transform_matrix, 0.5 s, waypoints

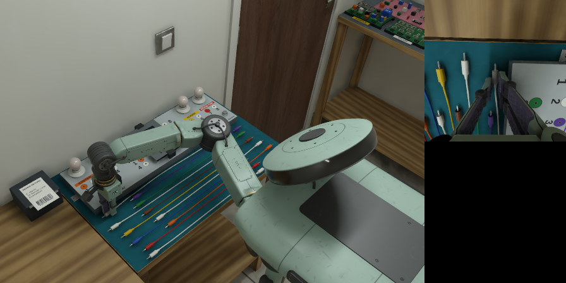R 681 223 880, 0 0 -100, 100 2 0, 11. Base. Camera -166 676 2112, 48 -52 -70, -70 -71 5
matrix: -0.021 1.000 -0.001 0.681 1.000 0.021 0.002 0.223 0.002 0.000 -1.000 0.880; gripper: 0.011
base: 0.000 0.000 0.000

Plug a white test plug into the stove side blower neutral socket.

matrix: 0.090 0.996 -0.003 0.677 0.996 -0.090 -0.023 0.225 -0.023 -0.001 -1.000 0.931; gripper: 0.009
